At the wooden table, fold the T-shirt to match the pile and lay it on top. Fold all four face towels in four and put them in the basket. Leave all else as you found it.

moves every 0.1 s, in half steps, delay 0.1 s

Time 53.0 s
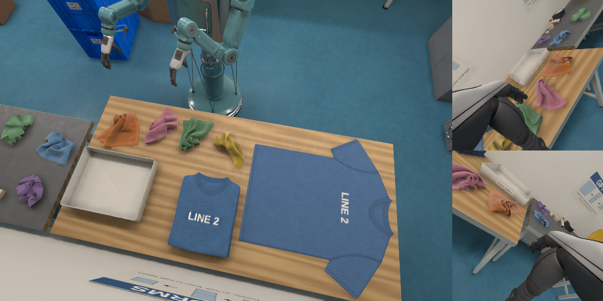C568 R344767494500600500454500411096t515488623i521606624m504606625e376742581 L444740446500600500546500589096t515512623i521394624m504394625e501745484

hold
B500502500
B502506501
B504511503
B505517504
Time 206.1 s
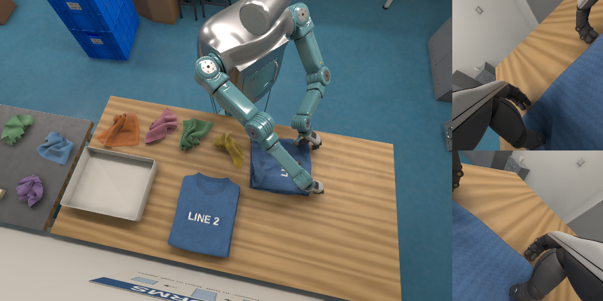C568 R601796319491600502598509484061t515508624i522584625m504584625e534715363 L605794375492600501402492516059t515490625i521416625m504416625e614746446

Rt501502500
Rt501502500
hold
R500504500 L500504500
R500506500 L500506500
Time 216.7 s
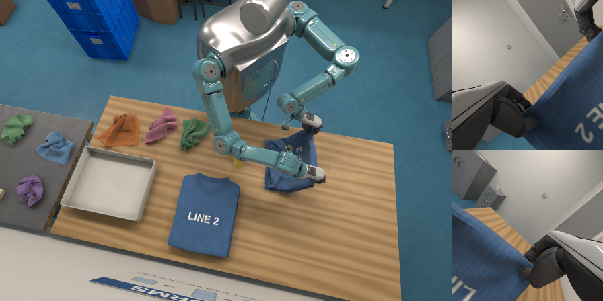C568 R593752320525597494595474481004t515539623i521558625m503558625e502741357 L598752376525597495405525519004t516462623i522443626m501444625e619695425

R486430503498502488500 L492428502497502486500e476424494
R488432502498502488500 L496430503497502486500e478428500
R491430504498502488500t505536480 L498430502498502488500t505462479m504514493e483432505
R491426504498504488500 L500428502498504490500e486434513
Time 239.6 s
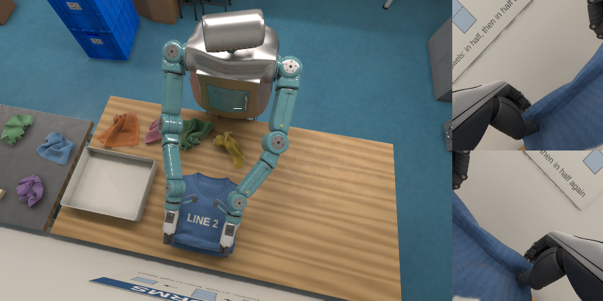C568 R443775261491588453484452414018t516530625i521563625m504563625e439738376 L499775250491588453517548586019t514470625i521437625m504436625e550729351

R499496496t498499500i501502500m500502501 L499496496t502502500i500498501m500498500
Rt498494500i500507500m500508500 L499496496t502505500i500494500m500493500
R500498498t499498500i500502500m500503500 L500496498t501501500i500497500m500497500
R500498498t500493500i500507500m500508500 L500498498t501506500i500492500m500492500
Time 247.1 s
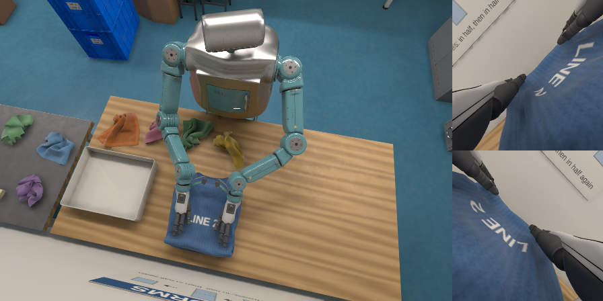C568 R452786286493595468482468407029t555604574i526644597m504653602e430756391 L501786276494595468518532593029t556396574i526357597m504347602e570735352

R495502473 L495500473
R495500474 L495500474
R496500478 L498500478
R497500484 L497500484
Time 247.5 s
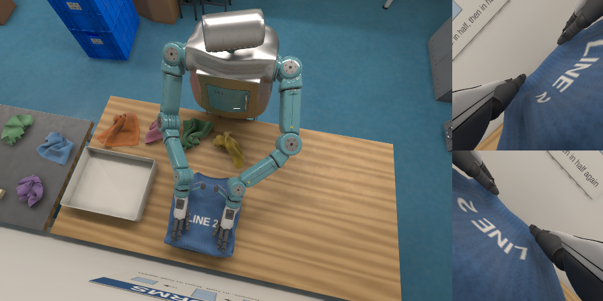C568 R451787280494595468482468407029t555604574i526644597m504653602e433752387 L500787270494595468518532593029t556396574i526357597m504347602e565734352

R498500490 L498500490
hold
L500500498
hold
hold
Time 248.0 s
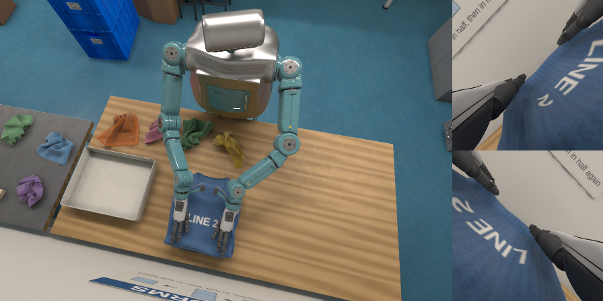C568 R451787278494595468482468407029t555604574i526644597m504653602e434750385 L499787269494595468518532593029t556396574i526357597m504347602e563734352

hold
R500500498 L500502500
R499502496 L499502496
R498504492 L499504494
R498504490 L498506492
R500504490498500500500 L498508492498500500500
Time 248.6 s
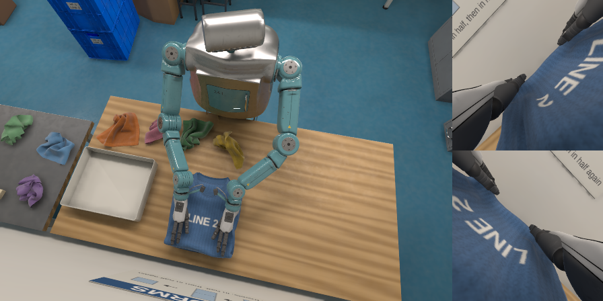C568 R451787277494595468482468407029t555604574i526644597m504653602e435750385 L499787268494595468518532593029t556396574i526357597m504347602e562734352

R500508492 L498508492
R499510494498500500500 L498508492498500498500
R499508494 L498508492498500498500
R499510494498500500500 L499510494
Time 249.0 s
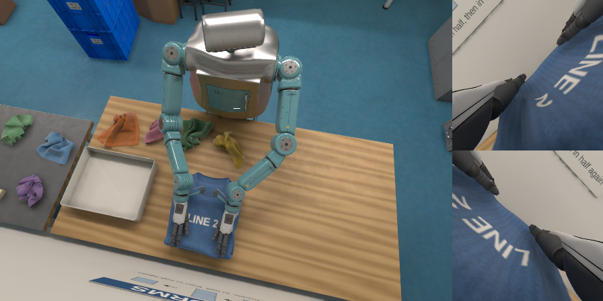C568 R451789275493594467482467408029t555604574i526644597m504653602e436749384 L499789266494594467518533592029t556396574i526357597m504347602e560734352

R499508494 L499510496498500500500
R499510496498500500500 L500510498
R500510498 L500510498498500500500
R500514500498500500500 L500512498
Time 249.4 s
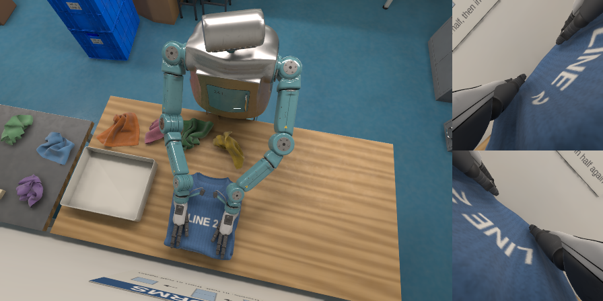C568 R450790274493594466482465408029t555604574i526644597m504653602e437748383 L499791265494594466518535592029t556396574i526357597m504347601e558735352

R500512498 L500512498498500500500
R500512498498500500500 L500512498
R500512498 L498512498498500500500
R500512500498500500500 L500512500498500500500
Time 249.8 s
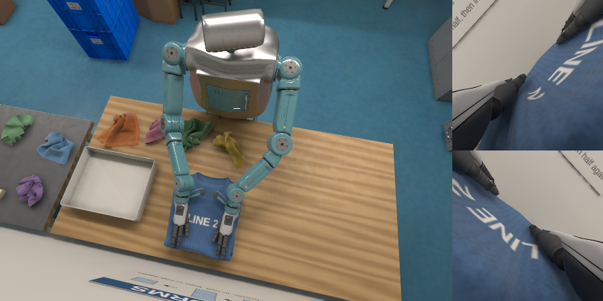C568 R450793274493593465482464408030t555604574i527644597m504653601e438748383 L499793265494593465518536592029t556396574i526357597m504346601e556736353

R500510500 L500510500m500500501
R500510500i500499500m500500501 L502508500
Ri500499500
R498504500 Lm500501501
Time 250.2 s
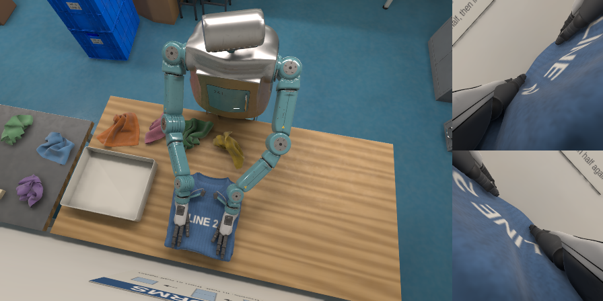C568 R450795274493593464482463409030t555604574i527644596m504654601e439749383 L498795265493593464518537591030t556396574i526357597m504345601e555737354

Ri500499501 L500502500m500502501
Rm500499502
Ri500498502
Ri500498503
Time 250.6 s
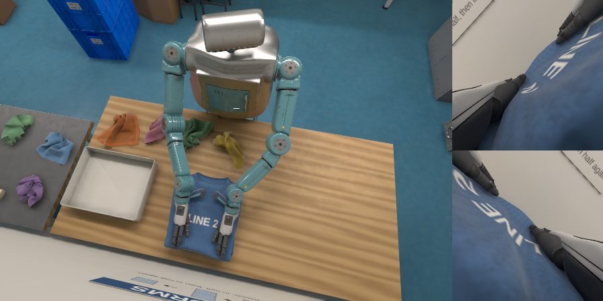C568 R450795274493593464482463409031t555604574i527644595m505654601e439749383 L498795265493593464518537591029t556396574i526357597m504347602e555738354

Rm499499500
R500500500i500498503m499500499 L500498498
R500492500m499499500 L500490500
R500480502m500498501 L500478500
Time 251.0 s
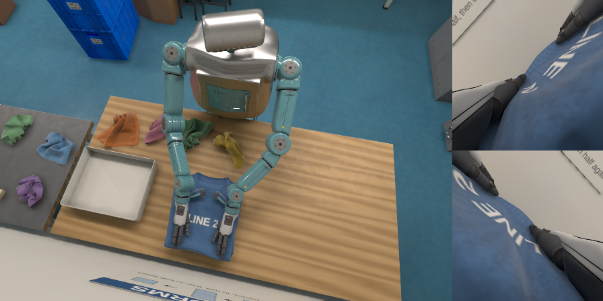C568 R450795274493593464482463409030t555604574i527644596m504654601e439749383 L499795265493593464518537591029t556396574i526357597m504347601e555737354

R500464502502500500500m500499501e480496500 L502462500m500500501
R498452502 L502452502502500502500e527474484
R501448504504500499500i500501499 L501448504
R501448506 L503448505504500499500
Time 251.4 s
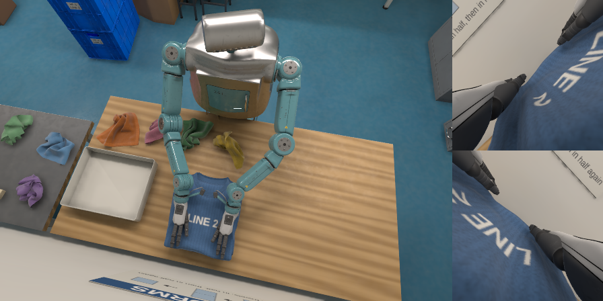C568 R450788274493593464482464409029t555604574i527642598m504653602e435748383 L499788265493593464518536591029t556396574i526357597m504347602e559734352

R499448506 L503450505
R498448509504500499500 L505450507504500499500m500500499
R495450515 L511448512504500501500
R490450522504500499500 L520450517504500501500
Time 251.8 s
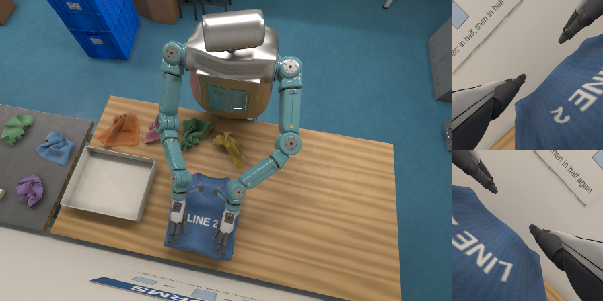C568 R450778276493594467482466408029t555604574i527643597m504653602e432747383 L499777266494594466518534592029t556396574i526357597m504347603e564730350

R482452534506500499500 L529450523506500499500
R476452542505500497500 L538450529e556470497
R469452551506500499500 L548452537506500499500
R465450560506500499500 L555452542506500499500
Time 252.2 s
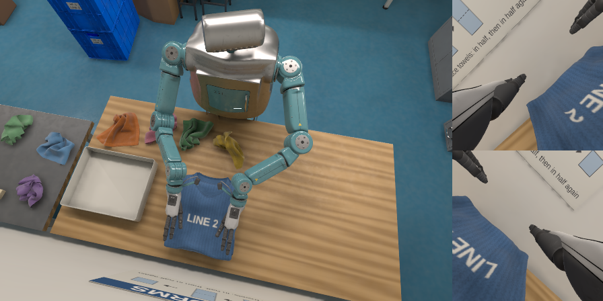C568 R447767283494595470482469407029t555604574i527643597m504653602e426747385 L505767271494595469518532593029t556396574i526357597m504347602e575725349

R458452567506500499500 L564452546506500499500
R455454572506500499500e441500532 L569454550506500499500
R457458570506500499500 L567458548506500499500
R460464565506500499500 L560464545506500499500
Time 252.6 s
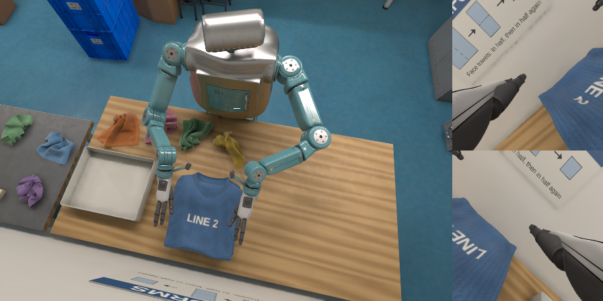C568 R438757297495596473482472406029t555604574i527643597m504653602e415748392 L518756281494596472518528594029t556396574i526357597m504347601e591720352

R469472551 L548474535506500499500
R478480535504500499500 L535482524
R487492519 L519492513
R495498505
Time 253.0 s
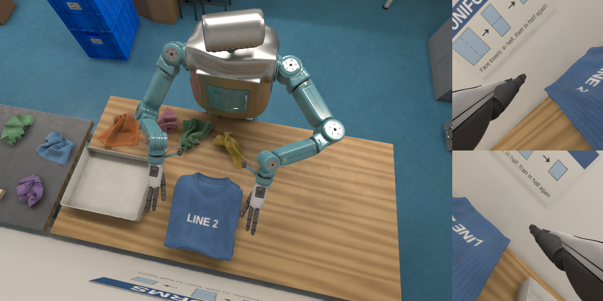C568 R432750308496597475482474405029t555604574i527643597m504653602e407748397 L529750289495597475519526595029t556396574i526357597m504347601e602717357

hold
hold
hold
Lt510508504i499505505m500502503
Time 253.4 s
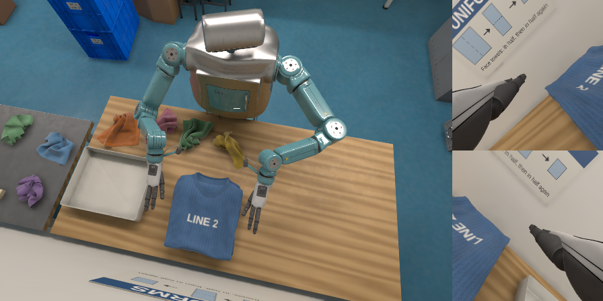C568 R431750309496597476482475405029t555604574i527643597m504653602e406748397 L530750289495597475519525595029t556396574i526357597m504347601e603716357

Lt523533521i498514515m500513512
Lt514563539i496528523m500526519
Lt481587546i496530521m500540520
Lt442589532i497524514
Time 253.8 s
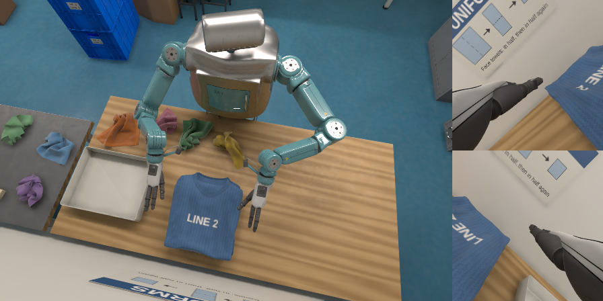C568 R431750309496597476482475405029t555604574i527643597m504653602e406748397 L530750289495597475519525595050t577436601i524375615m504365617e603716357

Lt448560514i498513506m500520506
Lt464532499m500509501
Lt485512497
hold
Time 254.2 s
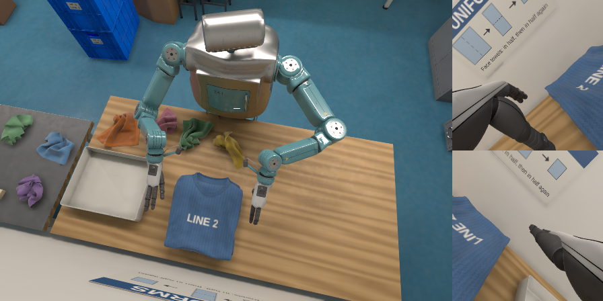C568 R431750309496597476482475405029t555604574i527643597m504653602e406748397 L529750289495597475519525595096t520509624i521394624m504392625e603716357

Rt511492504i499496505m500498502
Rt523467520i497484515m500487511
Rt515437539i495471523m500474519
Rt481414546i495470521m500465518
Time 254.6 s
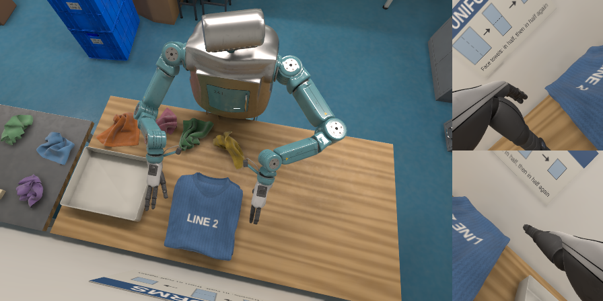C568 R431750309496597476482475405037t571588585i525634607m504646609e406748397 L530750289495597475519525595096t516512623i521394624m504394625e603716357

Rt442412532i497480512m500470513
Rt448440514i499487506m500479506
Rt464467499m500488502
hold
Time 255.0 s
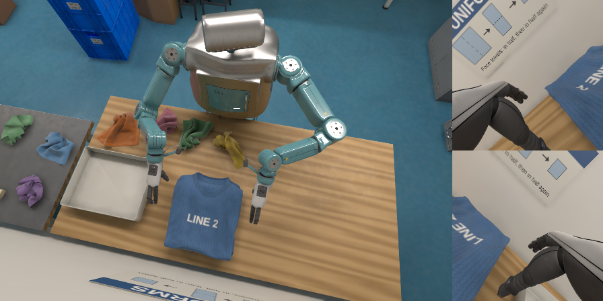C568 R431750309496597476482475405096t526496625i521608623m504610625e406748397 L530750289495597475519525595096t516512623i521394624m504394625e603716357

R500502500t492495498
R500512500504502499500 L498512498504500499500
R500528500506502499500 L495528497506500499500
R502546498510500498500 L493546493510500498500e484510493
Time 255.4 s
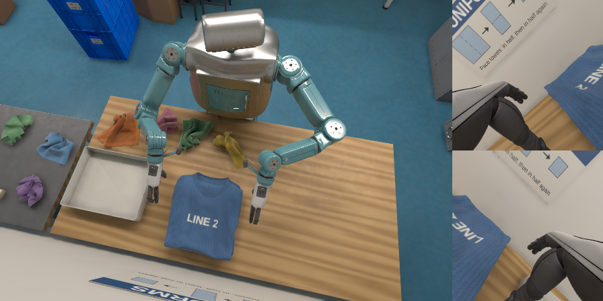C568 R431752309496597477481477405096t516488623i521606624m504606625e407748397 L529752289495597477519523595096t516512623i521394624m504394625e602717357

R502558498514500497500 L490558492514500497500e480510492
R504562497514500497500 L490562492514500497500
R504564497514500497500 L491564494514500497500
R502564498514500497500 L490564492514500497500
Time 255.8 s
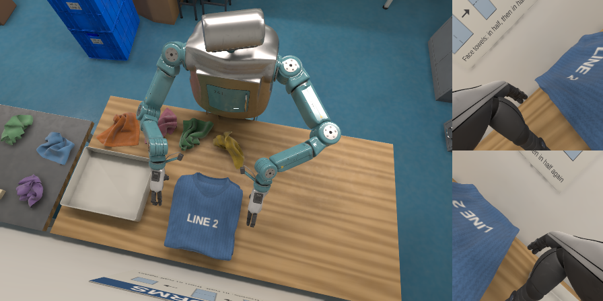C568 R432764309497599486481486403096t515488623i521606624m504606625e408750398 L527764288497599486519514597096t516512623i521394624m504394625e598719355

R502562498514500497500 L490562492514500497500
R502558498514500497500 L491556494514500497500
R502550498512500498500 L493550495511500496500
R502538498508500498500 L495538495507500496500
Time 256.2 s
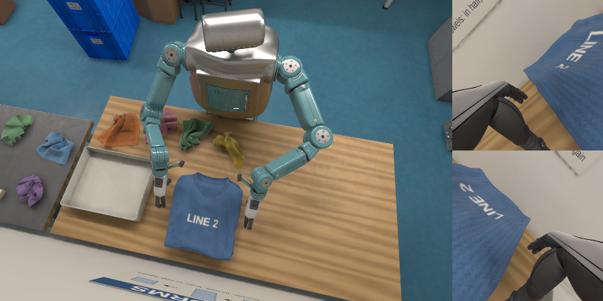C568 R432777308499600497480497402096t515488623i521606624m504606625e411752398 L525777287499600497519503598096t516512623i521394624m504394625e593724354

R502526500504500499500 L495526497506500499500
R500512500502500500500 L498512498
L500504500
hold
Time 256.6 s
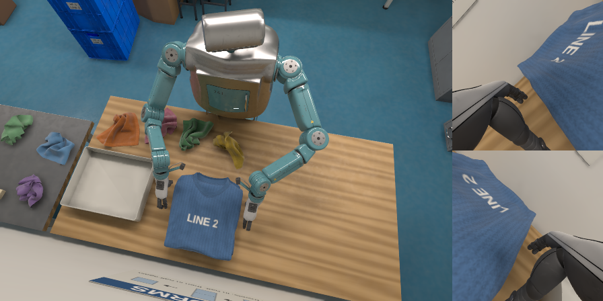C568 R432782308500600500480500402096t515488623i521606624m504606625e412753398 L525781286500600500519500598096t516512623i521394624m504394625e589726353

hold
hold
R500500500
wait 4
R504500499 L496500501
R508500498 L492500502
R512500498 L490500502
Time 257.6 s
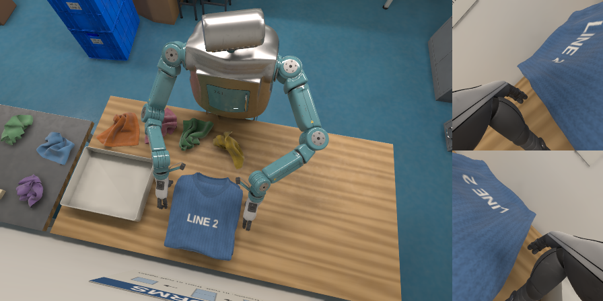C568 R433782308500600500480500402096t515488623i521606624m504606625e413753398 L524781287500600500519500598096t516512623i521394624m504394625e589726353

R512500498 L488500502
R512500498 L488500502
R512500498 L490500502e495494495
R512500498 L490500502
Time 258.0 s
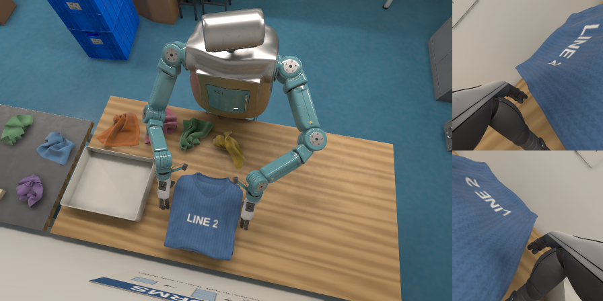C568 R435782308500600500480500402096t515488623i521606624m504606625e414753397 L522781287500600500519500598096t516512623i521394624m504394625e587726353

R512500498 L488500500
R512498498 L488500502
R512500498 L490500502
R512500498 L490500502
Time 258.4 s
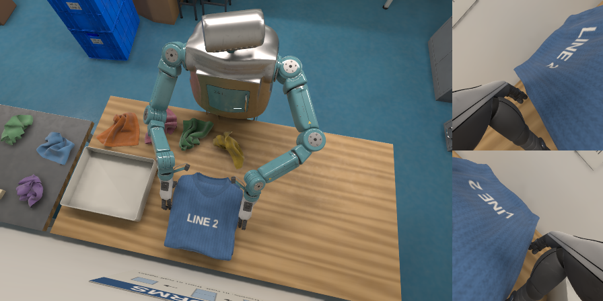C568 R438781307500600500480500402096t515488623i521606624m504606625e415754396 L520781287500600500519500598096t516512623i521394624m504394625e586726352

R512500498 L490500502
R512500498 L488500502
R512500498 L488500502
R512500498 L488500502
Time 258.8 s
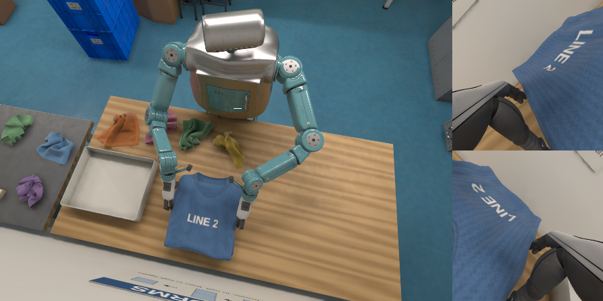C568 R440781307500600500480500402096t515488623i521605624m504606625e417754395 L517781288500600500519500598096t516512623i521394624m504394625e584726351

R512500498 L490500502
R512500498 L490500502
R512500498 L490500502
R512502498 L488500502
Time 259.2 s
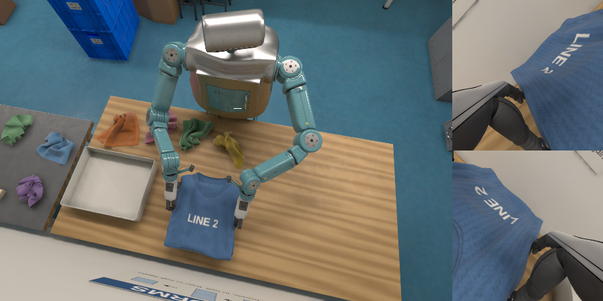C568 R443781306500600500480500402096t515488623i521605624m504606625e418754394 L515781288500600500519500598096t515512623i521394624m504394625e583726351

R512502498 L488500502
R510500498i500501500 L490500502
R510500498t501500500 L492500502
hold
